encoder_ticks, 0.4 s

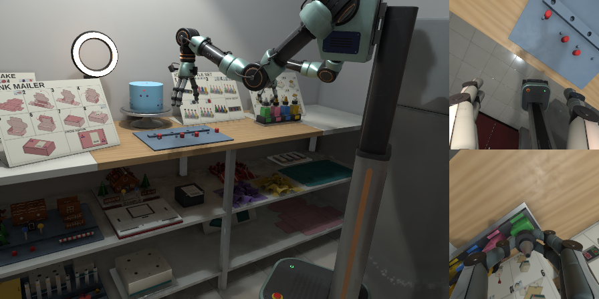R joints 14 37 83 37 -96 -32, 485 -474 127, 4 0 -100, 88 47 4, 22, tips 0 -19 145, 12 20 147, -12 20 146. L joints 38 -6 78 -5 -115 91, 589 196 220, 0 0 -100, 0 -100 0, 126, tips 0 75 145, 12 -74 147, -12 -74 147. Torso joints 891. Base. Camera -117 1307 466, 41 -86 -32, -89 -45 6
2204,2473,2996,2467,956,1683,22,0,-19,145,12,20,147,-12,20,146,2477,1984,2934,1992,734,3087,126,0,75,145,12,-74,147,-12,-74,147,891,0,0,2048

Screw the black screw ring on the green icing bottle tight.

2209,2457,3003,2429,942,2282,8,0,7,132,12,-1,138,-12,0,139,2476,1984,2934,1992,734,3087,126,0,75,145,12,-74,147,-12,-74,147,891,0,0,2048
